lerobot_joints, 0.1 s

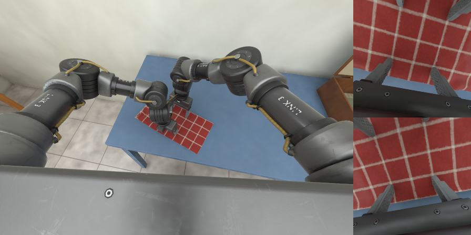R joints 80 -11 -124 51 -57 18 6, 542 10 23, -11 6 -99, 47 88 0, 84. L joints 71 12 -107 102 -68 -31 149, 436 66 24, 16 -8 -98, -46 -89 0, 86. Torso joints 777. Base. Head 3 60. Camera 117 3 696, 50 3 -87, 5 -100 0
{"right_j1.pos": 79.7, "right_j2.pos": -11.3, "right_j3.pos": -124.1, "right_j4.pos": 50.9, "right_j5.pos": -57.4, "right_j6.pos": 18.1, "right_j7.pos": 6.4, "right_grip.pos": 77, "left_j1.pos": 71.4, "left_j2.pos": 12.3, "left_j3.pos": -106.6, "left_j4.pos": 101.6, "left_j5.pos": -68.0, "left_j6.pos": -30.7, "left_j7.pos": 149.1, "left_grip.pos": 78, "t1.pos": 777.4, "forward.pos": 0.0, "left.pos": 0.0, "turn_left.pos": 0.0, "pan.pos": 2.9, "tilt.pos": 60.1}

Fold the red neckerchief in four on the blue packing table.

{"right_j1.pos": 79.3, "right_j2.pos": -11.4, "right_j3.pos": -124.2, "right_j4.pos": 50.7, "right_j5.pos": -57.2, "right_j6.pos": 18.0, "right_j7.pos": 6.3, "right_grip.pos": 77, "left_j1.pos": 71.1, "left_j2.pos": 12.3, "left_j3.pos": -106.7, "left_j4.pos": 101.1, "left_j5.pos": -67.6, "left_j6.pos": -30.8, "left_j7.pos": 148.5, "left_grip.pos": 78, "t1.pos": 777.4, "forward.pos": -0.1, "left.pos": 0.0, "turn_left.pos": 0.0, "pan.pos": 2.9, "tilt.pos": 60.1}
